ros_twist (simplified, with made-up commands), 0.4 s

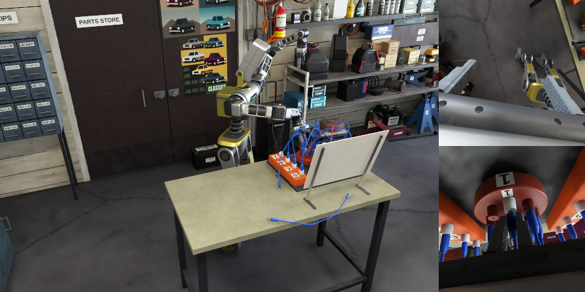R 472 -41 118, 44 -37 -82, 65 76 1, 15. L 325 359 522, 0 0 -100, 0 -100 0, 110. Base. Camera 864 -2093 1151, -39 80 -45, 91 42 -4

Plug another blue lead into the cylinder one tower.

right_twist: {linear: {x: -0.004, y: -0.002, z: -0.039}, angular: {x: 0.04, y: 0.04, z: 0.01}}
right_gripper: {position: 0.000}
left_twist: {linear: {x: 0.000, y: 0.000, z: 0.000}, angular: {x: 0.00, y: 0.00, z: 0.00}}
left_gripper: {position: 0.110}
cmd_vel: {linear: {x: 0.000, y: 0.000}, angular: {z: 0.000}}
